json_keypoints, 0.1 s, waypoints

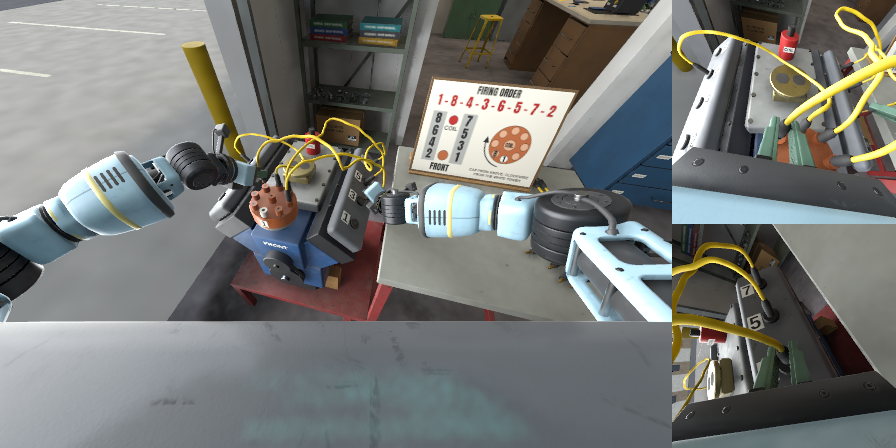R 660 -123 877, 80 14 -58, -35 -67 -65, 15. L 625 217 1002, 70 -31 -64, -41 -91 0, 14. Base. Head 0 52. Camera 115 0 1415, 62 0 -79, 0 -100 0
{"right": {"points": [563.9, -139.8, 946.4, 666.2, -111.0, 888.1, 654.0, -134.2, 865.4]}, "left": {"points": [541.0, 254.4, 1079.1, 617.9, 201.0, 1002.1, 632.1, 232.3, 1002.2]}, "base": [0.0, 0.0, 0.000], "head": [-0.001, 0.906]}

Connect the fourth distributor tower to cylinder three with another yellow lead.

{"right": {"points": [564.8, -134.8, 946.6, 666.2, -109.7, 885.9, 656.0, -128.3, 867.7]}, "left": {"points": [541.2, 254.8, 1073.2, 621.1, 207.7, 996.4, 629.6, 226.3, 996.5]}, "base": [-0.1, -0.1, 0.000], "head": [0.006, 0.910]}
